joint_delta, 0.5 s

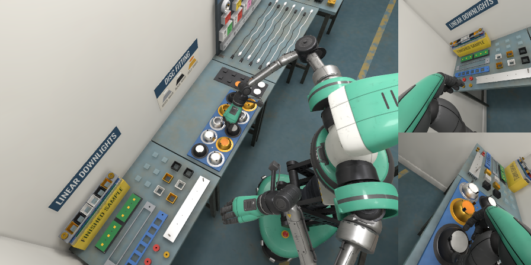R joints 45 85 -66 110 105 -37 -47, 407 -303 52, 1 1 -100, 57 82 1, 28, tips 15 17 124, 15 77 125, 7 43 74, -10 41 66, -21 39 60. L joints 77 62 -36 128 73 -106 53, 413 220 386, 0 0 -100, -100 0 0, 96, tips 15 12 123, 21 -106 124, 4 -106 125, -13 -107 122, -28 -104 102. Torso joints 290. Base. Camera 488 451 1318, 7 -49 -87, -100 -2 -7

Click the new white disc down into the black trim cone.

R506499504503488486517480t500514500i500485500m500500499r500500500l500500500 B500500500
